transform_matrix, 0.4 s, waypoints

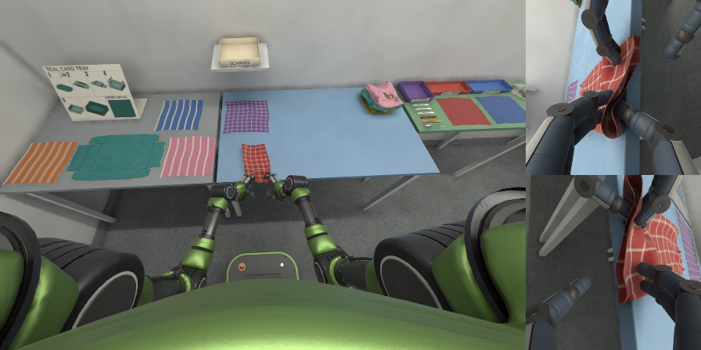R 522 -46 748, 63 50 -59, 68 -1 73, 56, tips 0 -36 145, 12 36 147, -12 39 147. L 535 33 779, 75 -53 -40, -47 1 -88, 0, tips 0 6 143, 12 -6 145, -12 -8 145. Base. Camera 97 -3 1634, 48 -2 -88, -4 -100 0
right matrix: -0.363 0.684 0.633 0.522 0.863 -0.009 0.505 -0.046 0.351 0.729 -0.587 0.748; gripper: 0.056; thumb: 0.000 -0.036 0.145; index: 0.012 0.036 0.147; middle: -0.012 0.039 0.147
left matrix: -0.467 -0.472 0.748 0.535 -0.850 0.008 -0.526 0.033 0.243 -0.882 -0.405 0.779; gripper: 0.000; thumb: 0.000 0.006 0.143; index: 0.012 -0.006 0.145; middle: -0.012 -0.008 0.145
base: 0.000 0.000 0.000

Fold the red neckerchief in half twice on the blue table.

right matrix: -0.394 0.613 0.685 0.521 0.865 -0.005 0.502 -0.046 0.311 0.790 -0.528 0.748; gripper: 0.049; thumb: 0.000 -0.032 0.145; index: 0.012 0.032 0.147; middle: -0.012 0.033 0.147
left matrix: -0.467 -0.471 0.749 0.531 -0.851 0.009 -0.525 0.033 0.241 -0.882 -0.405 0.779; thumb: 0.000 -0.008 0.136; index: 0.012 0.005 0.140; middle: -0.012 0.004 0.140
base: 0.001 0.000 0.000
